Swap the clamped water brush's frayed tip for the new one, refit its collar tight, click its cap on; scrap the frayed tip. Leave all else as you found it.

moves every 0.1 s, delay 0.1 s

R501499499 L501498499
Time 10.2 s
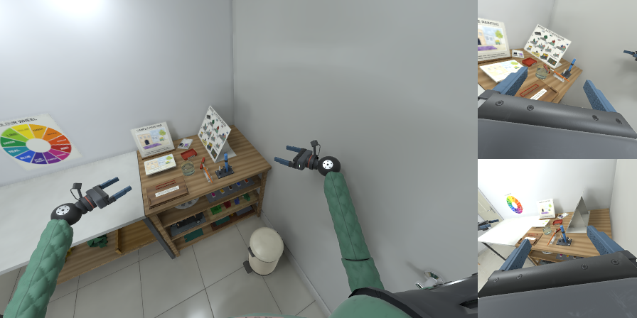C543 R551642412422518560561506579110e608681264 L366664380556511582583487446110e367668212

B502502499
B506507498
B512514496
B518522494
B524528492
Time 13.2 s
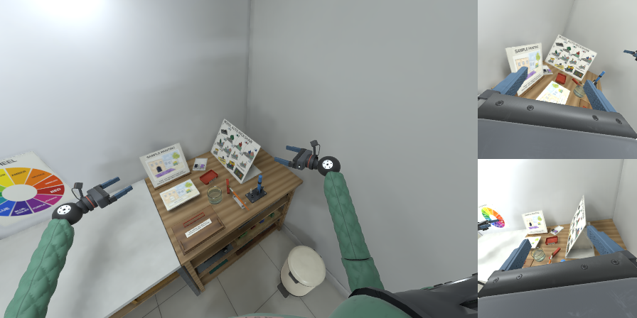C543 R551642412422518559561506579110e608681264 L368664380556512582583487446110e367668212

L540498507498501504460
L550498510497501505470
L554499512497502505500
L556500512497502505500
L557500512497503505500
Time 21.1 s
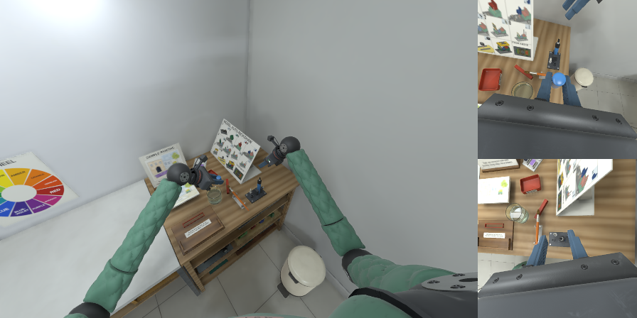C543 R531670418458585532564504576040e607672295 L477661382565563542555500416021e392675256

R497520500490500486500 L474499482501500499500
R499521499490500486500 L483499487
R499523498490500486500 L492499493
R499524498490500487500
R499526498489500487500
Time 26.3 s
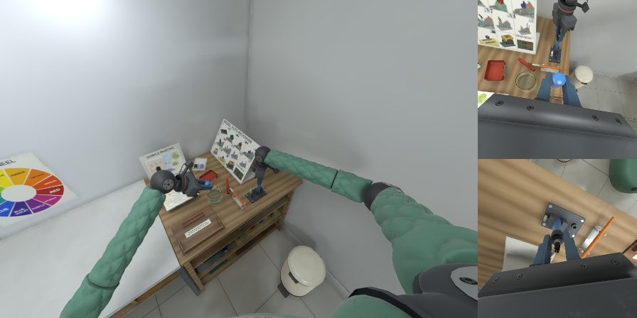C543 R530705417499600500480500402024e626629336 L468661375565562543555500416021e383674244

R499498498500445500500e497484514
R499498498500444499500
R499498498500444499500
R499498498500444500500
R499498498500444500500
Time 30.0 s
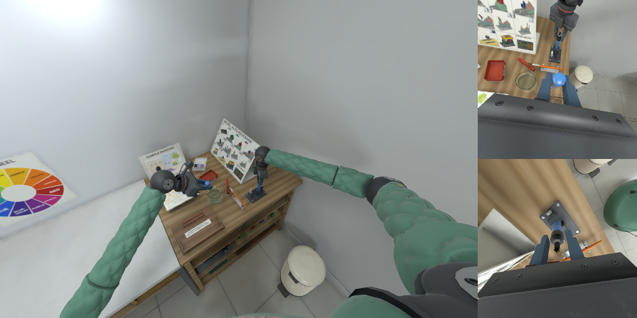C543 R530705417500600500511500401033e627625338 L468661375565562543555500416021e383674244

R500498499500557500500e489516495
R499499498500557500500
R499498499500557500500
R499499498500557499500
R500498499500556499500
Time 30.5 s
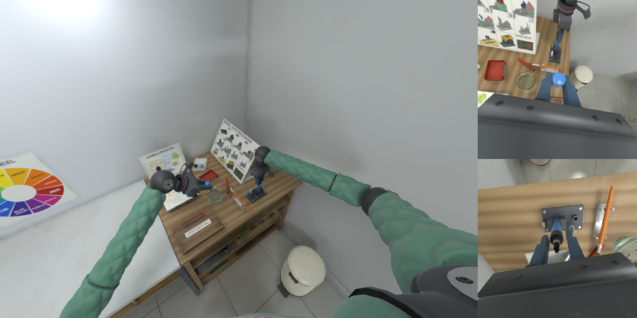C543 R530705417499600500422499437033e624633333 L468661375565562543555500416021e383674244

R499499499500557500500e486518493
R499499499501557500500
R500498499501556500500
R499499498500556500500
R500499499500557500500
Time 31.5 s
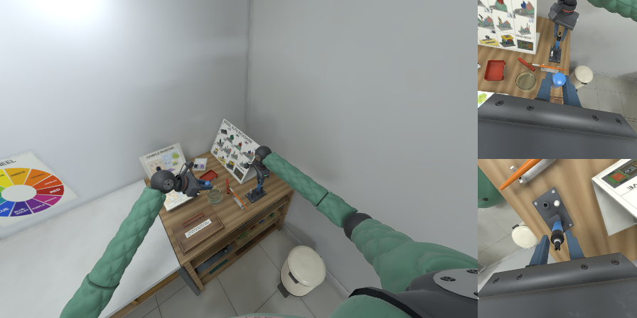C543 R531705417500600500475500597033e612654320 L468661375565562543555500416021e383674244

R499498499500557499500
R499499499500557499500
R499499499500553499500e468519489
R500499499500536499500
R500498500501517499486
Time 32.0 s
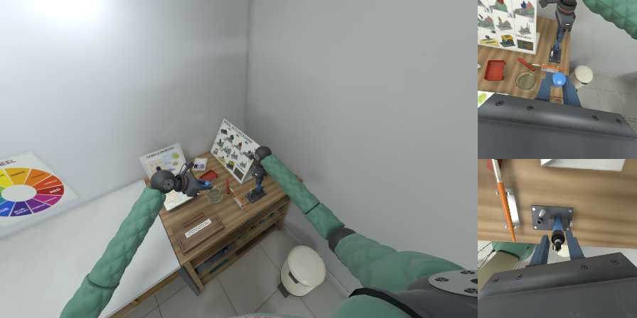C543 R531705417500600499566501575033e599666312 L468661375565562543555500416021e383674245

hold
R500498500
hold
R499498500
R499498500500500500492
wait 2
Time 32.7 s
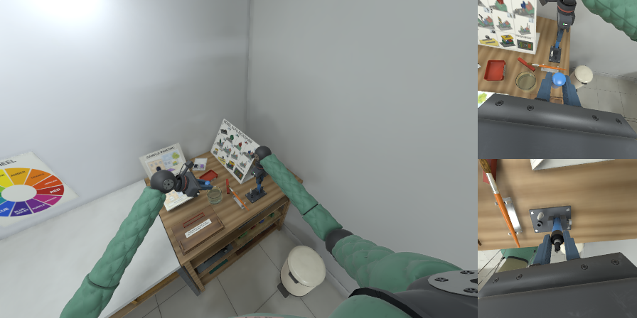C543 R531705418500600499572500570024e596667311 L468661375565562543555500416021e383674245

hold
R499498500500483500500
R499498500500465500500
R499498500500452501500e523479519
R499498500501446501500
R499498500501442501500
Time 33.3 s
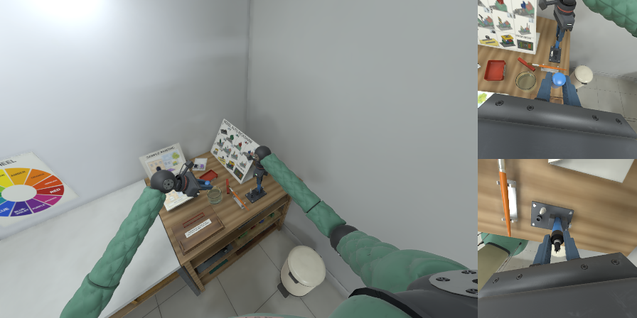C543 R531705418500600499540501592024e602663315 L468661375565562543555500416021e383674245

R499498500500442500500e521475521
R499498500500442500500
R499498500501442500500
R499498500501442500500
R499498500501442500500
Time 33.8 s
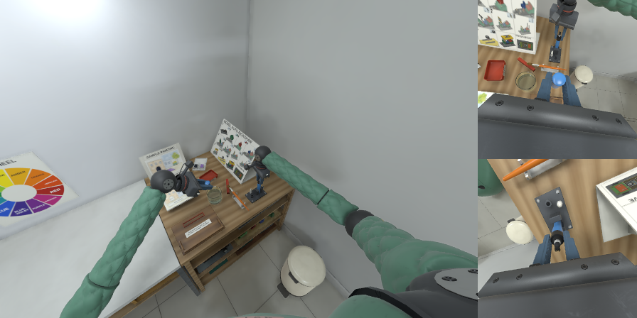C543 R530705418500600499445501583024e614651323 L468661375565562543555500416021e383674245

R499498500501442500500e511476519
R499498501500442500500
R499498501500442500500
R499498501501442501500
R499498501501443501500
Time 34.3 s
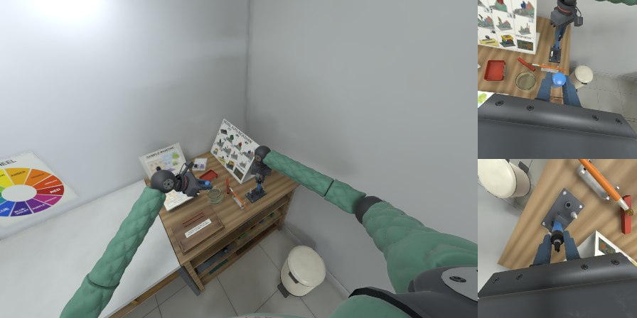C543 R530705418500600499400500497024e621640330 L468661375565562543555500416021e383674245

R499498500501442500500
R499498500501442500500
R499498500501443501500e502481515
R499498500501442501500
R499498500500443500500
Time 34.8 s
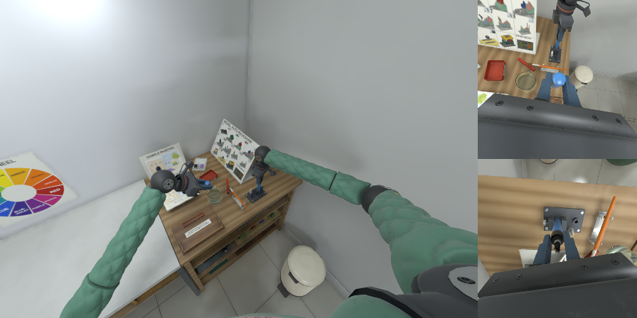C543 R530705418500600500449500414024e625631336 L468661375565562543555500416021e383674245

R499498500500442500500
R499498500501444500500
R499498500501443500500
R499498500500442500500
R499498500500443500500e497485512
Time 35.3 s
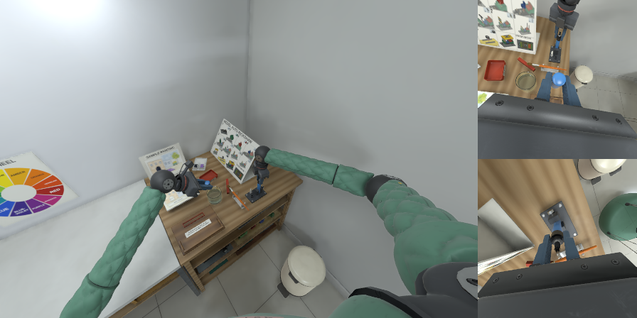C543 R530705418500600500544500410024e627623340 L468661375565562543555500416021e383674245

R499498500500443501500
R499498500500442500500
R499498500500443500500
R499498500501442500500
R499498500501442500500
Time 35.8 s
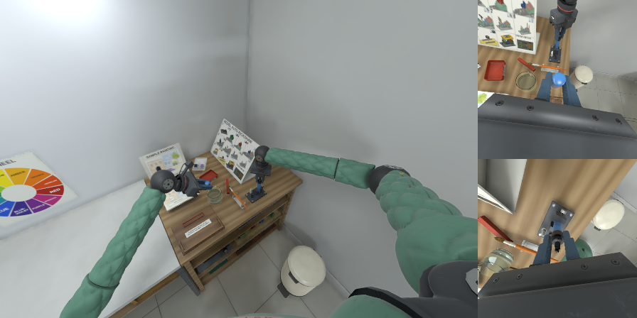C543 R530705418500600499599500488024e628616344 L468661375565562543555500416021e383674245

R499498500500443501500e495487510
R499498500500447501500
R499498500500463500500
R499498500501483500510
R499498500501494501509
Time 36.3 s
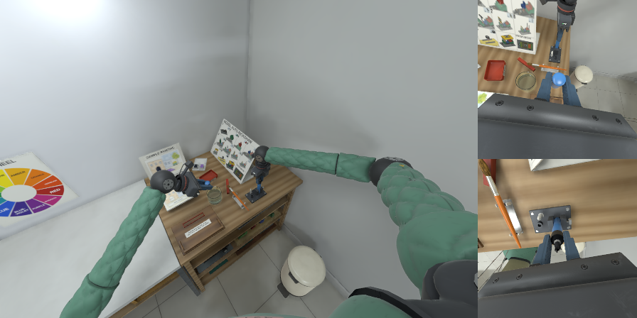C543 R530705418501600499571500570024e628610347 L468661375565562543555500416021e383674244

hold
R500498498500500500500
hold
hold
hold
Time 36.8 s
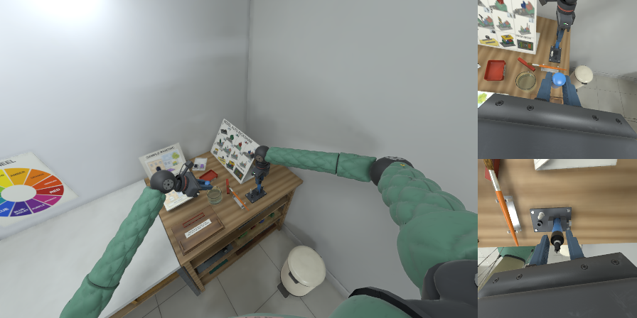C543 R530705417500600500568500574033e628609347 L468661375565562543555500416021e383674244

hold
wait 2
R499498499500516500500
R499498499500534500500
R500498498500548500500
R500498499500553500500
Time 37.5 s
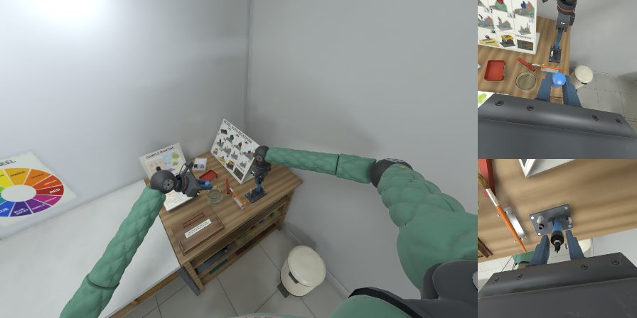C543 R530705417500600500587500550033e628611346 L468661375565562543555500416021e383674244

R500499499500556499500e493513497
R499499499500556499500
R498498499500557500500
R499499498500556500500
R499498499500556500500
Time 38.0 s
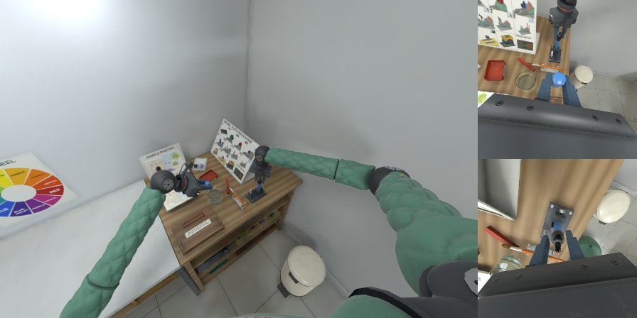C543 R530705418500600500589500455033e628617343 L468661375565562543555500416021e383674244

R499498499500556500500e492513497
R499498499500556499500
R499498499500556499500
R499499498500557500500
R500499499501557500500
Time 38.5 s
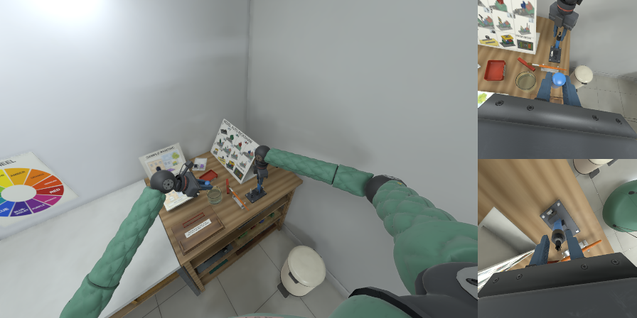C543 R530705418500600499511499401033e627624339 L468661375565562543555500416021e383674244

R500499499500556500500
R499499499500555499500
R499498499500556499500e488517494
R499498498500557500500
R500498499500557500500
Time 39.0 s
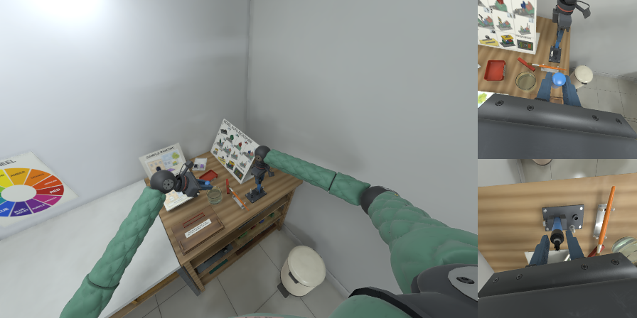C543 R530705418500600500423500436033e624633334 L468661375565562543555500416021e383674244

R499499498500557500500
R499498499500556499500e485518493
R500498499500557499500
R499499499501557500500
R499499498501556500500
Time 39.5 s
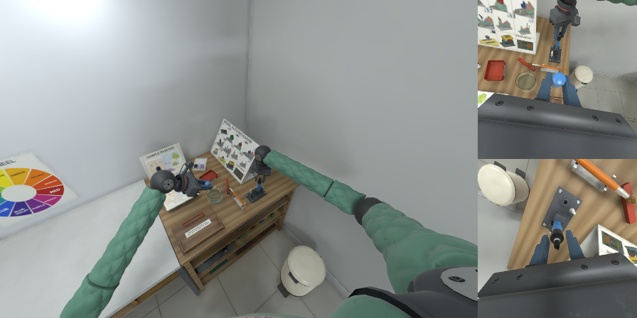C543 R531705418500600500405500531033e620642328 L468661375565562543555500416021e383674244

R499499498500556500500e481520491
R499498499500556500500
R500498499500556499500
R499499499500556499500
R499499499500556500500e473522489
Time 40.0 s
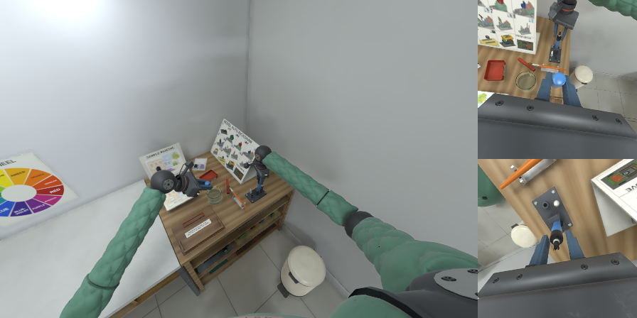C543 R531705418500600499474501597033e613653321 L468661375565562543555500416021e383674244

R499498499501556500500
R499498498500557499500
R499499498500554499500e468519489
R500499499500535499500
R500499499501517500500
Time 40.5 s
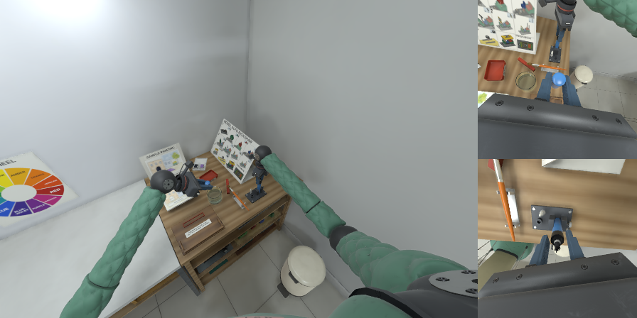C543 R531705418500600499564501577033e600665313 L468661375565562543555500416021e383674244

hold
hold
hold
R500498499500500500486
hold
hold
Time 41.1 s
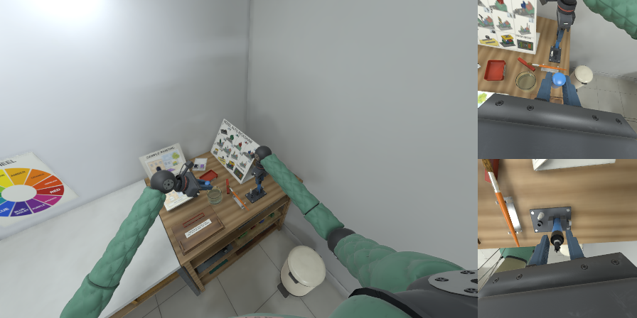C543 R531705418500600500570500572033e598666311 L468661375565562543555500416021e383674244

hold
hold
R500498499500500500492
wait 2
R500498499500483499500
R500498500500466499500
R500498500500453500500e521479520
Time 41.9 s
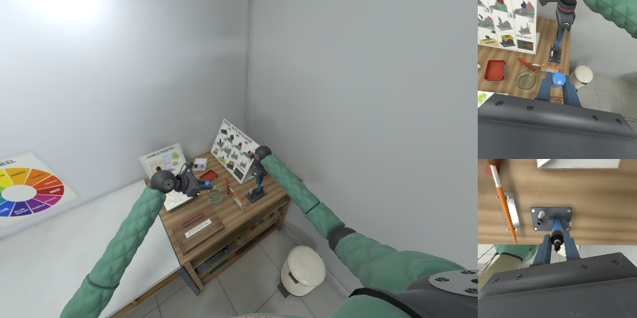C543 R531705418500600499558500581024e599666312 L468661375565562543555500416021e383674244

R500498500501447500500
R500498500501444500500
R500498500500442500500
R500498500500443500500e517475520
R500498500501442500500
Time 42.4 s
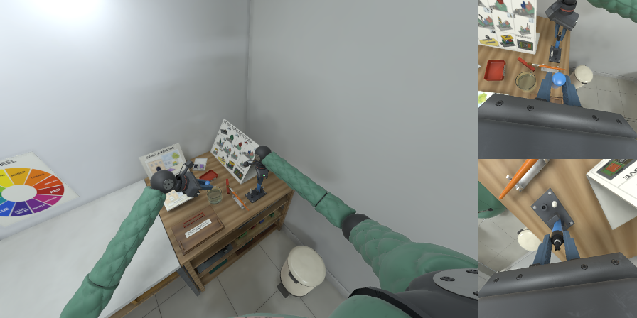C543 R530705418500600499469501595024e611655320 L468661375565562543555500416021e383674245

R500498500501443500500
R500498501501443500500
R500498501501444500500e509478518
R499498501501443500500
R499498501501442500500
